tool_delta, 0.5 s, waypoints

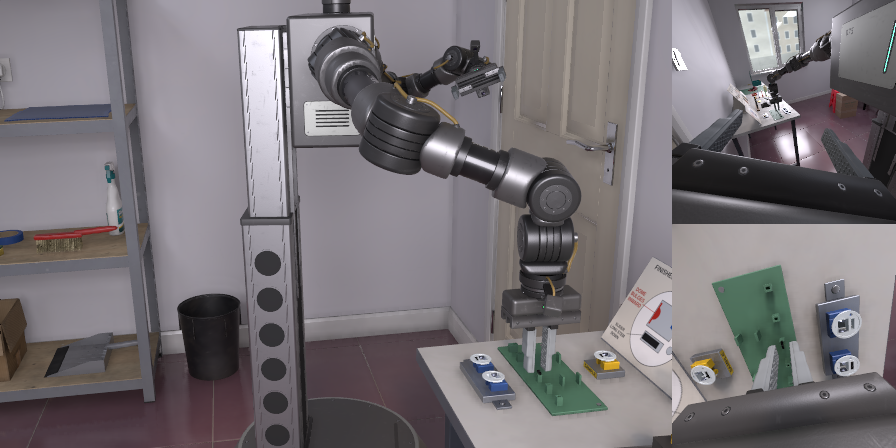R 305 554 1058, 0 100 0, -99 0 -15, 17. L 355 209 1889, -18 7 -98, -91 36 19, 110. Base. Camera 588, -1 29 96, 100 3 0

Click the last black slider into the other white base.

R500500499500500500483 L500500500 B500500500
